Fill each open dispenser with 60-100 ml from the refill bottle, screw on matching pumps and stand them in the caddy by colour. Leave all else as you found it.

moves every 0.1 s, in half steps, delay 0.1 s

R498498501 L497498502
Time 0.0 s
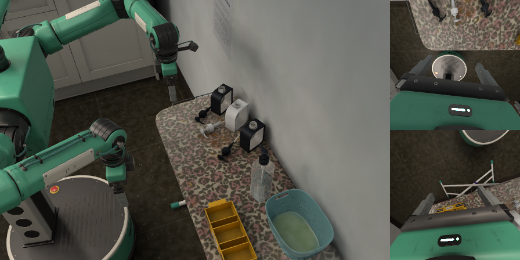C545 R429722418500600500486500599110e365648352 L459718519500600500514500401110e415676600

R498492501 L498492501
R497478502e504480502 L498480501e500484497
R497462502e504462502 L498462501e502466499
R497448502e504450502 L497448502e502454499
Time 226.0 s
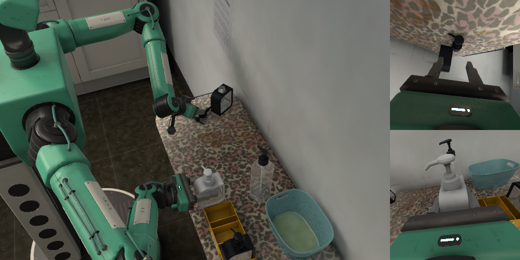C545 R494751434594518528528500404050e445693340 L478765543547564561421500561058e432688590

hold
hold
hold
hold
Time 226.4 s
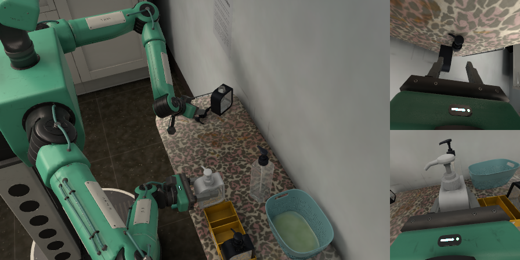C545 R494751434594518528528500404050e445693340 L478765543547564561421500561058e432688590

hold
hold
hold
hold
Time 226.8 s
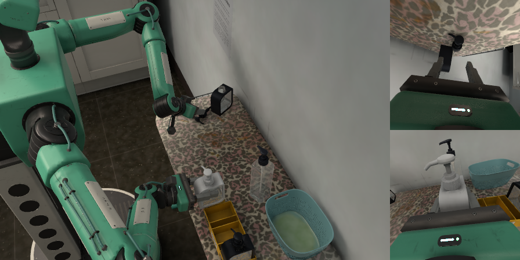C545 R494751434594518528528500404050e445693340 L478765543547564561421500561058e432688590

hold
hold
hold
hold
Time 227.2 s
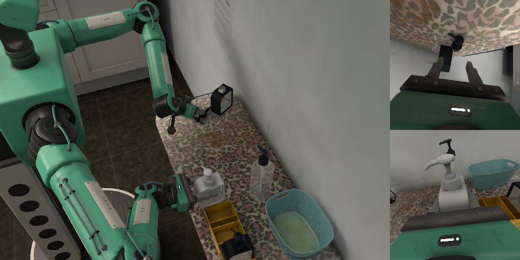C545 R494751434594518528528500404050e445693340 L478765543547564561421500561058e432688590

hold
hold
hold
hold
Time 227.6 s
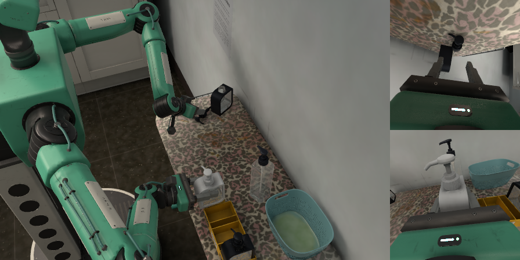C545 R494751434594518528528500404050e445693340 L478765543547564561421500561058e432688590

hold
hold
hold
hold
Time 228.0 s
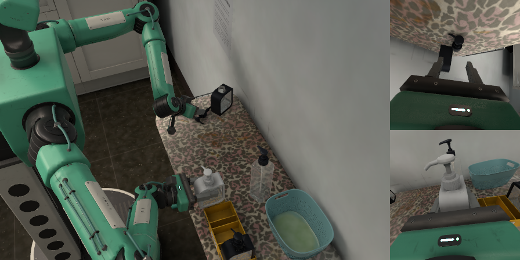C545 R494751434594518528528500404050e445693340 L478765543547564561421500561058e432688590

hold
hold
hold
hold
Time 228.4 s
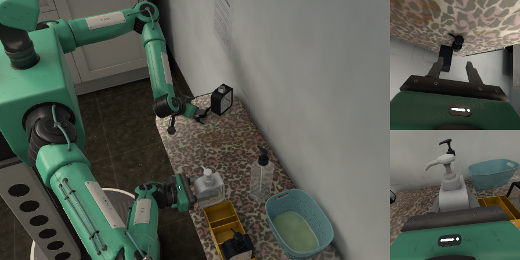C545 R494751434594518528528500404050e445693340 L478765543547564561421500561058e432688590

hold
hold
hold
hold
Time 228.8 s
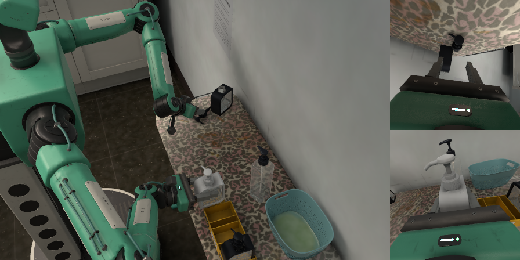C545 R494751434594518528528500404050e445693340 L478765543547564561421500561058e432688590

hold
hold
hold
hold
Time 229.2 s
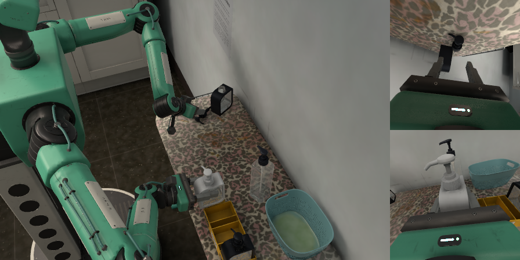C545 R494751434594518528528500404050e445693340 L478765543547564561421500561058e432688590

hold
hold
hold
hold
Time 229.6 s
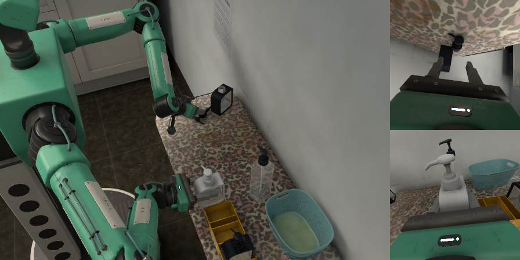C545 R494751434594518528528500404050e445693340 L478765543547564561421500561058e432688590

hold
hold
hold
R503498488497500500500 L499508506
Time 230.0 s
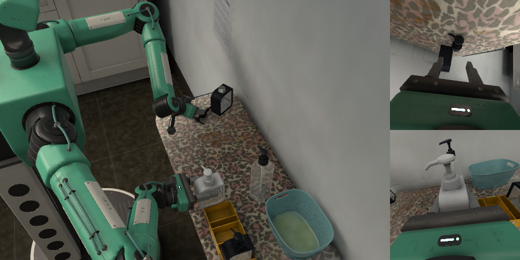C545 R494751434594518528528500404050e445693340 L478765543547564561421500561058e432688590

R513498470494500499500 L504522512
R525500446490500497500 L511540522499502498500
R534502425486500495500 L516552528
R538502414484500495500 L516554531500502500500
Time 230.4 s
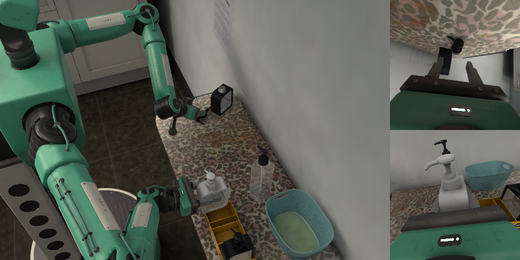C545 R498752426595518527528495404050e437688335 L480771546547564560421500562058e431692591

R538502417485500496500 L515544526
R529500436488500497500 L513532520
R518500457 L511524514499500498460
R507506480497500500500 L504512509499500498460
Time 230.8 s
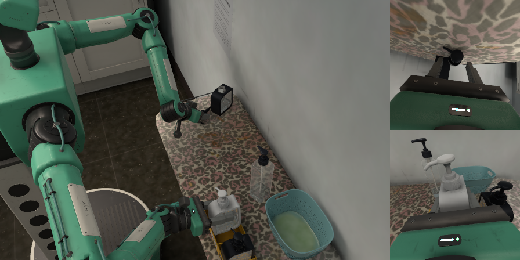C545 R505752411595518526529485405050e429683330 L483779551547564560422500562058e430695592

R501512494 L501502504500500500460
R498514501 L498498501500500500490
R497512502 L498498501500500500490
R495506506 L498498501500500500490
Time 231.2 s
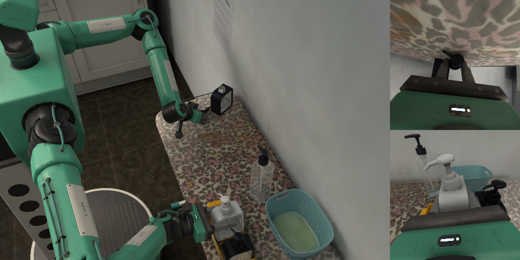C545 R506755409595518526529484405050e429683330 L484781552547564560421500562031e429696592

R496502508
R497504502507500502500
R499506496515500504500
R502508489519500506500
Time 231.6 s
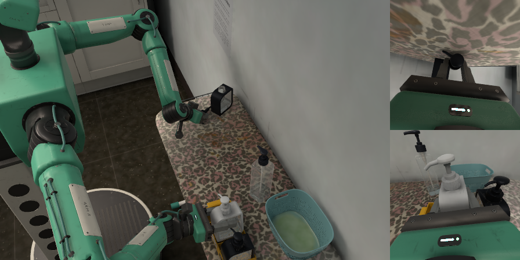C545 R506756409595518526528486405050e430684331 L484781552547564560421500562031e429696592

R502508486520500507500
R500504490514500505500
hold
hold
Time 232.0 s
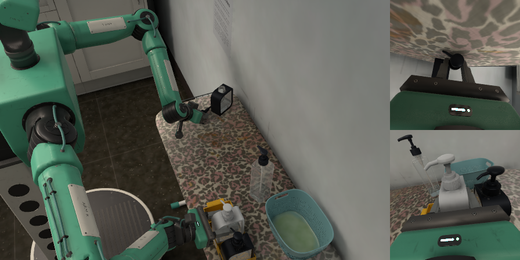C545 R507758407594518528529500404050e429684330 L484781552547564560421500562031e429696592

hold
hold
hold
hold
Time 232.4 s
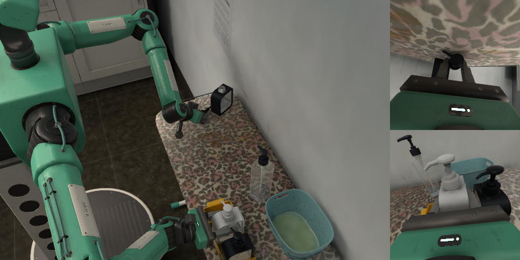C545 R507758407594519528529500404050e429684330 L484781552547564560421500562031e429696592

hold
hold
hold
hold
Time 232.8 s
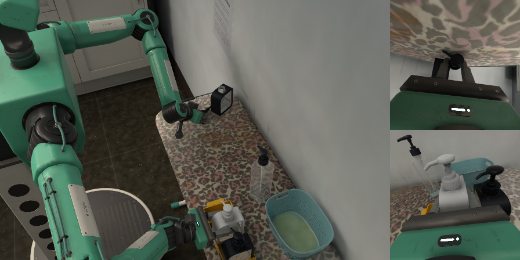C545 R507758407594519528529500404050e429684330 L484781552547564560421500562031e429696592

hold
hold
hold
hold
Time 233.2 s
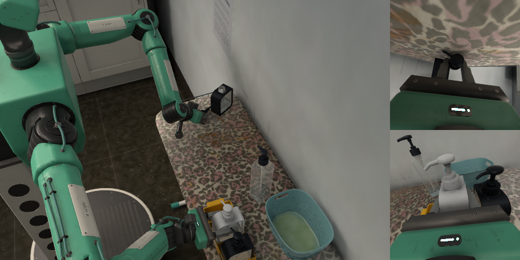C545 R507758407594519528529500404050e429684330 L484781552547564560421500562031e429696592

hold
hold
hold
hold
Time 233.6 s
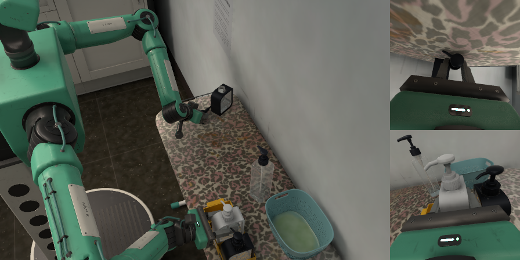C545 R507758407594519528529500404050e429684330 L484781552547564560421500562031e429696592

hold
hold
hold
hold
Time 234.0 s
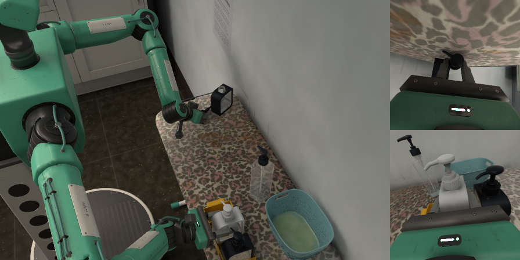C545 R507758407594519528529500404050e429684330 L484781552547564560421500562031e429696592

hold
hold
hold
hold
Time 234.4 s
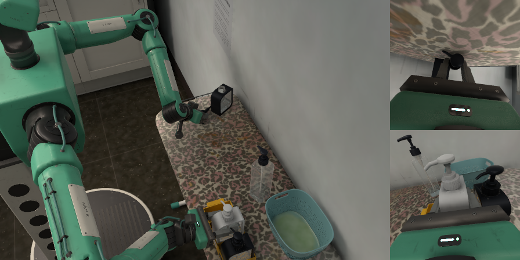C545 R507758407594519528529500404050e429684330 L484781552547564560421500562031e429696592

hold
hold
hold
hold
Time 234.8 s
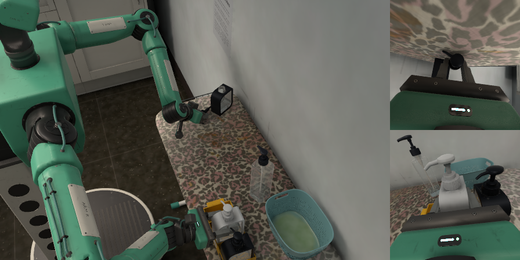C545 R507758407594519528529500404050e429684330 L484781552547564560421500562031e429696592

hold
hold
hold
hold
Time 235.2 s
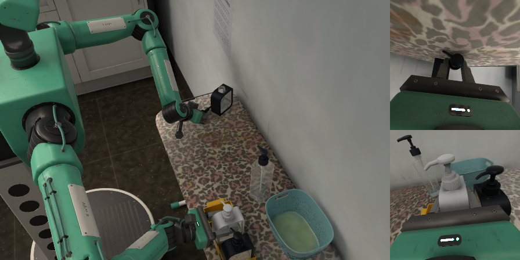C545 R507758407594519528529500404050e429684330 L484781552547564560421500562031e429696592

hold
hold
R497510502 L494484495497500502500e503486500
R497522502 L489468488494500505500e502472506
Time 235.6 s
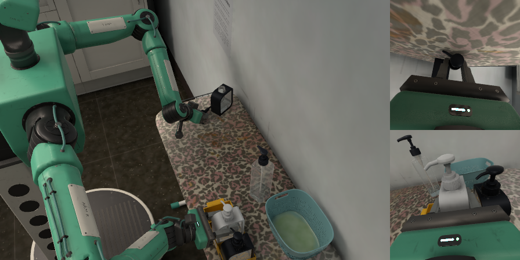C545 R507758407594519528529500404050e429684330 L484781552547564560421500562031e429696592

R496528501502500499500 L480442480488500507500
R496526501 L472422476483498510500
R497520500 L472414483475492516500
R497512502500500500511 L476416498467486520500
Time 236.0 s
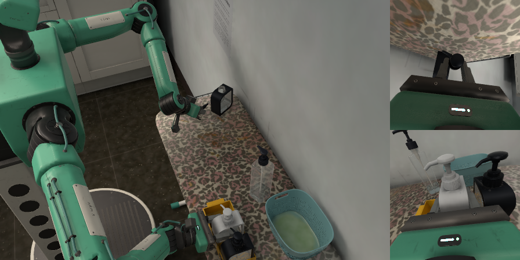C545 R507764407594518528529500404050e432687332 L481770548544571555421501562031e428689595

L479418516456476525500e452462566
R496500501 L482418526446470528500e441464572
R482496496e495496496 L486416531439466528500
R463492490e486488491 L487416532436464528500
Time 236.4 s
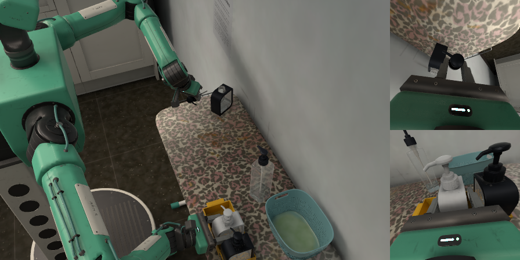C545 R506766407594518528529500404061e433688333 L476751550520593530411505545031e415679612

R436482481 L487414530435464524500
R413480480 L485416524436464521500
R409476506 L484416519436462515500
R422474543 L485416516436462511500
